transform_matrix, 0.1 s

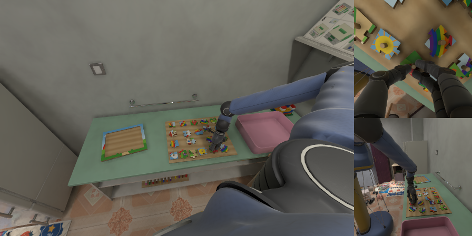R 456 -564 39, 0 0 -100, 27 -96 0, 4, tips 0 -15 176, 15 15 178, -15 9 178. Base. Head -31 45. Camera 124 -52 901, 61 -36 -71, -51 -86 0
matrix: 0.963 0.270 0.005 0.456 0.270 -0.963 0.004 -0.564 0.005 -0.002 -1.000 0.039; gripper: 0.004; thumb: 0.000 -0.015 0.176; index: 0.015 0.015 0.178; middle: -0.015 0.009 0.178
base: 0.000 0.000 0.000
head: -0.537 0.786

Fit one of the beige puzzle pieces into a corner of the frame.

matrix: 0.963 0.269 0.005 0.456 0.269 -0.963 0.004 -0.564 0.006 -0.003 -1.000 0.040; gripper: 0.000; thumb: 0.000 -0.009 0.175; index: 0.015 0.010 0.177; middle: -0.015 0.007 0.177
